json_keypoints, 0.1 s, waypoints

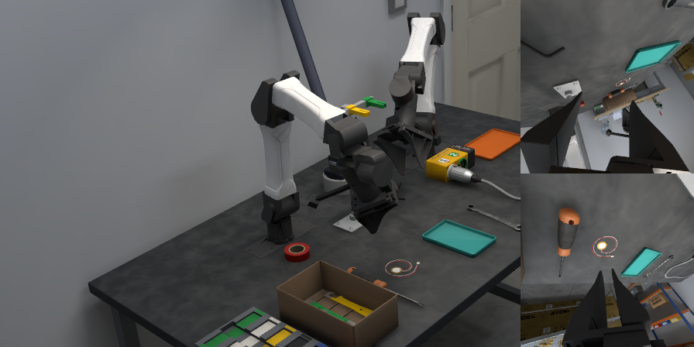R 357 -285 125, 20 42 -89, -62 75 22, 15. L 224 35 108, 36 -66 -66, 87 -1 49, 75. Camera 1436 -1501 1056, -69 58 -43, 68 73 -11
{"right": {"points": [333.1, -335.0, 231.4, 367.6, -298.1, 121.2, 345.8, -271.6, 128.8]}, "left": {"points": [181.1, 114.1, 187.9, 265.8, 34.7, 131.6, 182.9, 36.1, 85.1]}}

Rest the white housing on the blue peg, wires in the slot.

{"right": {"points": [358.2, -307.1, 224.9, 392.4, -271.8, 114.0, 362.0, -254.1, 115.9]}}
